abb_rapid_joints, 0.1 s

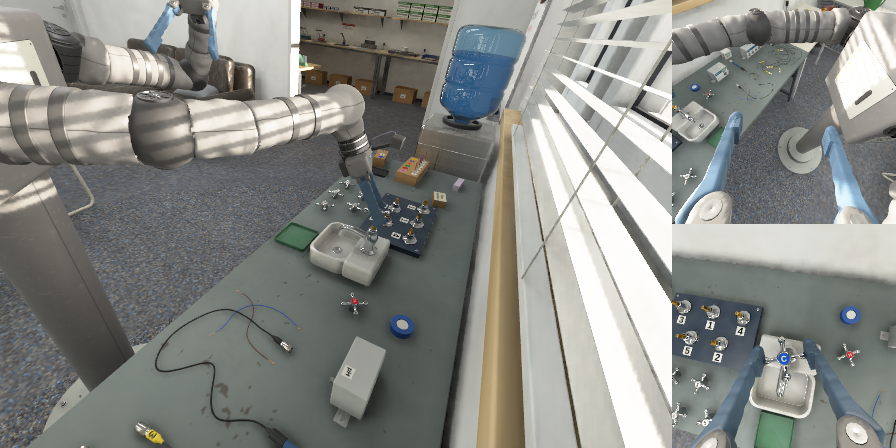R joints 87 1 -87 39 -142 88 30, 799 -67 175, 45 -12 -89, -26 -97 0, 60. L joints 66 48 -16 118 -97 127 -65, 351 172 457, -13 -74 -66, -98 18 -1, 124. Camera 563 -658 555, 18 80 -57, 98 -15 10
T_ROB_R: MoveAbsJ [87.3,1.0,-87.0,38.9,-142.2,87.6,30.5], vmax, fine, tool0;
T_ROB_R: g_MoveTo 60.0;
T_ROB_L: MoveAbsJ [66.4,47.8,-16.2,117.6,-96.6,127.4,-64.6], vmax, fine, tool0;
T_ROB_L: g_MoveTo 124.0;

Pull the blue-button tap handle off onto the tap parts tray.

T_ROB_R: MoveAbsJ [88.0,5.2,-88.1,51.1,-143.0,90.7,34.0], vmax, fine, tool0;
T_ROB_R: g_MoveTo 40.4;
